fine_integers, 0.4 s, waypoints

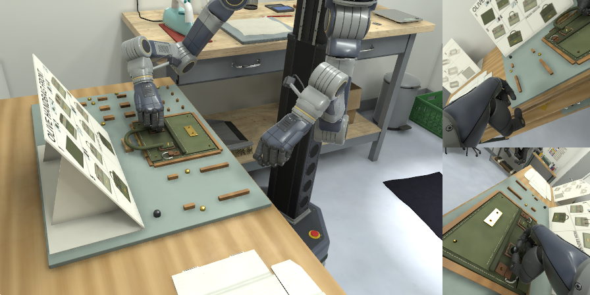R 480 -125 24, 0 -1 -100, 35 94 -1, 3, tips 18 35 106, 18 62 108, 6 45 70, -10 41 62, -22 41 56. L 418 271 75, 0 0 -100, -97 26 0, 10, tips 18 -29 107, 17 -65 108, 7 -43 74, -10 -40 66, -21 -39 60. Base. Camera 1077 736 640, -60 -58 -55, -72 70 4
48024,-12484,2356,-5548,-30921,113,347,1773,3482,10599,1839,6183,10758,645,4474,6956,-955,4057,6237,-2183,4113,5626,41817,27146,7508,19127,-24896,59,1001,1793,-2910,10675,1746,-6504,10777,664,-4319,7427,-977,-3993,6639,-2141,-3871,5986,0,0,0

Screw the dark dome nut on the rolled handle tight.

47871,-12370,2328,-5532,-30927,111,739,802,3366,10550,2720,6482,10763,644,4474,6921,-963,4105,6202,-2168,4113,5632,41784,27170,7518,19128,-24898,58,1047,1791,-2920,10674,1736,-6494,10768,663,-4326,7445,-981,-3989,6632,-2120,-3867,5990,-14,-2,-1
